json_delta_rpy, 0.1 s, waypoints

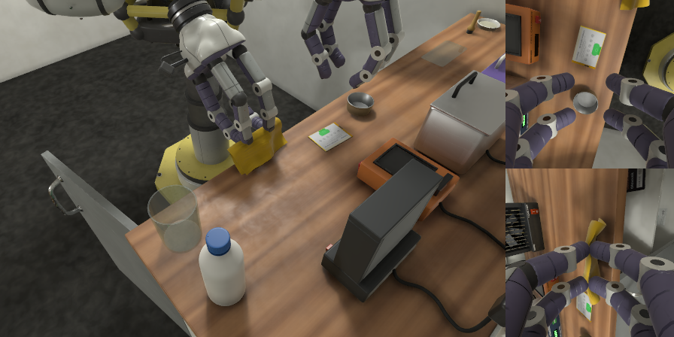R 586 277 865, 48 53 -70, -47 -52 -72, 0, tips 30 -11 236, 29 12 236, -29 9 236, -29 -15 236. L 463 466 946, 6 9 -99, -53 -84 -11, 44, tips 29 35 235, 29 -35 234, -29 -34 235, -29 35 235. Camera 1130 353 1361, -65 -9 -75, -12 99 -1

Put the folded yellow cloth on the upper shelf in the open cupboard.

{"right": {"position": {"x": 1.8, "y": -0.5, "z": 14.6}, "rotation": {"roll": -1.3, "pitch": 1.2, "yaw": 0.0}, "thumb": {"thumb_x": -0.1, "thumb_y": 26.9, "thumb_z": -12.9}, "index": {"index_x": 0.0, "index_y": -38.3, "index_z": -20.0}, "middle": {"middle_x": 0.0, "middle_y": -37.2, "middle_z": -20.3}, "ring": {"ring_x": 0.0, "ring_y": 36.1, "ring_z": -19.2}}, "left": {"position": {"x": -0.2, "y": 0.1, "z": 0.1}, "rotation": {"roll": -0.1, "pitch": 0.0, "yaw": 0.0}, "thumb": {"thumb_x": 0.0, "thumb_y": 0.4, "thumb_z": 0.0}, "index": {"index_x": 0.0, "index_y": -0.3, "index_z": -0.5}, "middle": {"middle_x": 0.0, "middle_y": -0.4, "middle_z": -0.5}, "ring": {"ring_x": 0.0, "ring_y": -0.3, "ring_z": -0.6}}}
